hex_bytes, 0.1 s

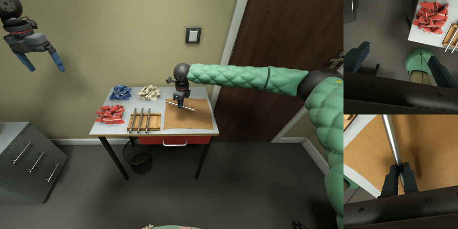R 52 552 599, 0 100 0, 42 0 91, 11. L -501 281 524, 0 100 0, 100 0 0, 110. Base. Head 0 46. Camera 1419, 0 72 69, 100 0 0

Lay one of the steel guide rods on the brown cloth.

7BD8458078027FF745FEF800800800800800800000800800800800800
